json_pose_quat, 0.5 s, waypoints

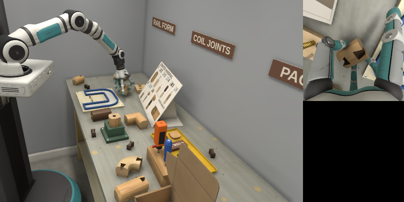R 543 494 829, 20 -6 -98, -94 28 -21, 57, tips 0 -36 146, 103 -34 137, 20 31 146, -20 30 146, -103 -34 137. Base. Camera 639 -1047 1520, 6 89 -45, 100 -3 7
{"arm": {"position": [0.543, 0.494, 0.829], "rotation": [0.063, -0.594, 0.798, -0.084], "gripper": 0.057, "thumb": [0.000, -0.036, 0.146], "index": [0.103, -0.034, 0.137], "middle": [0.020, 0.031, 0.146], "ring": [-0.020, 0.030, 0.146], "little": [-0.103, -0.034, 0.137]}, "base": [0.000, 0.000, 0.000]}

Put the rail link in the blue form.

{"arm": {"position": [0.504, 0.460, 0.901], "rotation": [0.096, -0.717, 0.688, -0.055], "gripper": 0.042, "thumb": [0.000, -0.019, 0.139], "index": [0.094, -0.031, 0.143], "middle": [0.014, 0.015, 0.141], "ring": [-0.015, 0.016, 0.141], "little": [-0.093, -0.030, 0.143]}}
